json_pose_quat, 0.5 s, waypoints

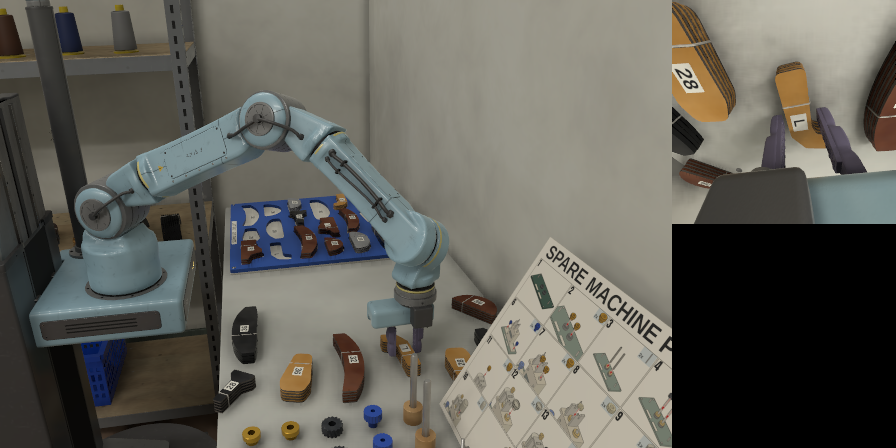R 594 -352 806, 0 0 -100, -100 -6 0, 33. Base. Camera 350 -1164 1367, 13 92 -37, 99 -15 -3
{"arm": {"position": [0.594, -0.352, 0.806], "rotation": [0.001, 0.727, -0.687, -0.001], "gripper": 0.033}, "base": [0.000, 0.000, 0.000]}

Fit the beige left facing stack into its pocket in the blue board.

{"arm": {"position": [0.594, -0.352, 0.804], "gripper": 0.015}}
